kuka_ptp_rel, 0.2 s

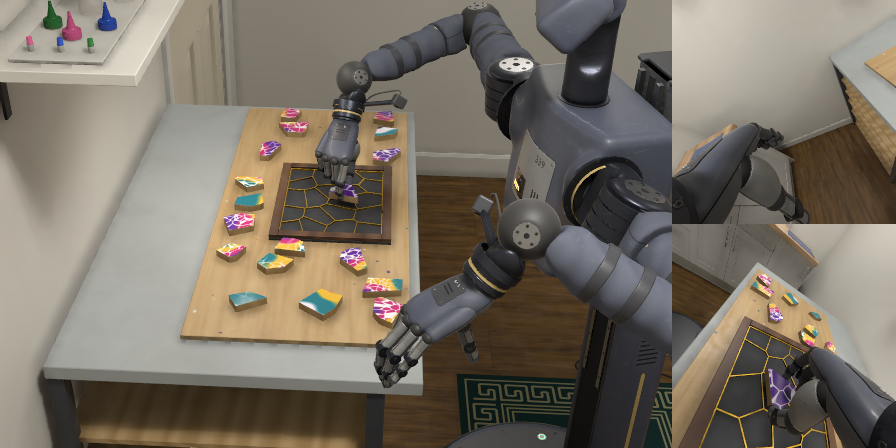R joints 86 101 -99 121 113 -53 -51, 367 -366 890, -1 1 -100, 51 86 0, 25, tips 15 19 124, 15 74 125, 6 45 63, -10 43 56, -22 42 51. L joints 110 94 -81 128 86 -82 34, 422 384 1079, 0 0 -100, -100 0 0, 96, tips 15 12 123, 21 -106 124, 4 -106 125, -13 -107 122, -28 -104 102. Torso joints 645. Base. Camera 726 1244 1867, -17 -82 -54, -98 20 1

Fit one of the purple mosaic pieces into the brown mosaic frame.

R: PTP_REL {A1 -0.14, A2 -0.30, A3 -0.19, A4 -0.43, A5 0.09, A6 0.23, A7 -0.31}
R: GRIP(10.5)
L: PTP_REL {A1 -0.03, A2 -0.07, A3 -0.02, A4 -0.05, A5 -0.03, A6 0.01, A7 0.02}
